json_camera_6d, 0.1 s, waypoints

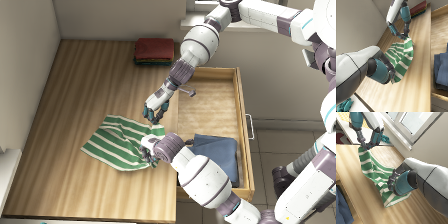R -53 30 1797, -8 67 74, -89 30 -36, 0, tips 25 55 151, 34 68 154, 6 65 152. L -64 188 1654, -9 66 74, 59 64 -50, 0, tips 21 -56 150, 29 -68 154, 6 -64 152. Base. Camera 1618, 1 -67 -74
{"right": {"position": [-0.053, 0.030, 1.797], "rotation": [0.459, 0.684, -0.567, -0.885, 0.295, -0.360], "gripper": 0.000, "thumb": [0.025, 0.055, 0.151], "index": [0.034, 0.068, 0.154], "middle": [0.006, 0.065, 0.152]}, "left": {"position": [-0.064, 0.188, 1.654], "rotation": [0.801, -0.398, 0.446, 0.592, 0.635, -0.496], "gripper": 0.000, "thumb": [0.021, -0.056, 0.150], "index": [0.029, -0.068, 0.154], "middle": [0.006, -0.064, 0.152]}, "base": [0.000, 0.000, 0.000]}

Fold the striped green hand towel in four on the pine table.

{"right": {"position": [-0.065, 0.006, 1.775], "rotation": [0.460, 0.683, -0.568, -0.884, 0.293, -0.364], "gripper": 0.000, "thumb": [0.025, 0.078, 0.140], "index": [0.029, 0.048, 0.145], "middle": [0.007, 0.061, 0.149]}, "left": {"position": [-0.076, 0.164, 1.632], "rotation": [0.794, -0.386, 0.469, 0.597, 0.640, -0.484], "gripper": 0.000, "thumb": [0.025, -0.078, 0.140], "index": [0.029, -0.049, 0.145], "middle": [0.007, -0.059, 0.149]}, "base": [0.000, 0.000, 0.000]}
